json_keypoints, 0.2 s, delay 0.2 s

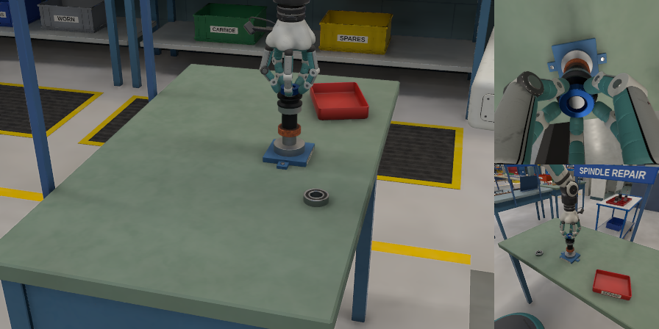R 571 -134 172, 0 0 -100, -84 -54 0, 39, tips 0 -28 147, 26 -9 147, 17 22 147, -16 22 147, -26 -9 147. Base. Camera 91 1225 724, 35 -81 -46, -92 -39 -2
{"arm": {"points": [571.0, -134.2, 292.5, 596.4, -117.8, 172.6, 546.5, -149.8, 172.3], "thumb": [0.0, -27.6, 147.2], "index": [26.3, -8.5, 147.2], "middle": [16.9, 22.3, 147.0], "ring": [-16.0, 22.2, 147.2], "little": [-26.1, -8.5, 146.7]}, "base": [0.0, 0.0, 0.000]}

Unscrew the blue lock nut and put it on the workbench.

{"arm": {"points": [570.9, -134.5, 292.1, 588.5, -123.2, 172.1, 553.7, -145.3, 172.0], "thumb": [0.0, -16.0, 141.4], "index": [10.7, -3.6, 138.9], "middle": [7.2, 9.8, 139.3], "ring": [-6.6, 8.9, 138.8], "little": [-11.9, -3.9, 139.3]}, "base": [0.1, -0.1, 0.000]}
